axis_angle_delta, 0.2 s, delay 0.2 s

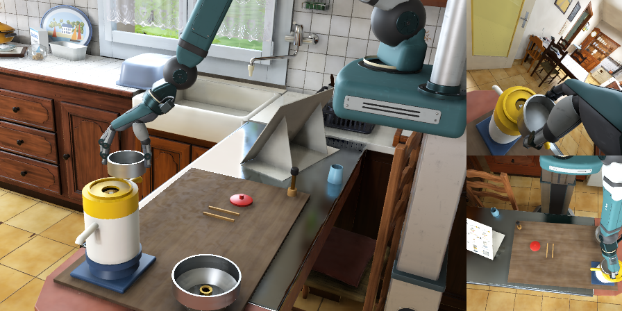R 568 303 284, -5 13 -99, 95 31 0, 82, tips 16 0 125, 21 97 126, 4 97 125. Camera -49 1162 750, 35 -85 -39, -91 -40 6

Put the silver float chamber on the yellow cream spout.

position: 1.1 4.9 -0.8; rotation: 0.14 -0.12 0.98 3.2; gripper: 6.7; thumb: 0.0 1.1 0.1; index: 0.0 -0.6 0.1; middle: 0.0 -0.5 0.0
